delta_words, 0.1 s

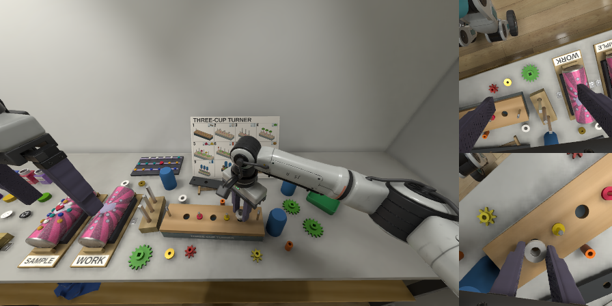R 38 476 283, 0 100 0, -67 0 74, 32. L -313 245 169, 0 100 0, -99 0 16, 128. Base. Head 10 38. Camera 572, 0 61 79, 100 0 0

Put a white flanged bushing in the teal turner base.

R down 7 near 1 tipaway 0 close 10 B500500500 E499500
